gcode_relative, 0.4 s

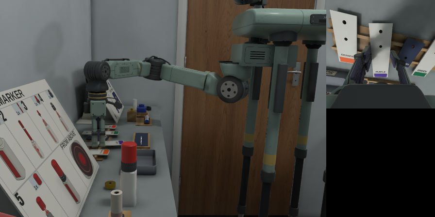R 733 176 32, 0 0 -100, 27 -96 0, 49. Base. Camera 490 1203 359, 1 -98 -20, -100 -2 3

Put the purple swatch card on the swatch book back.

G91 G1 X-14.5 Y-7.2 Z40.8 A0.1 B0.0 C7.8 S41.7
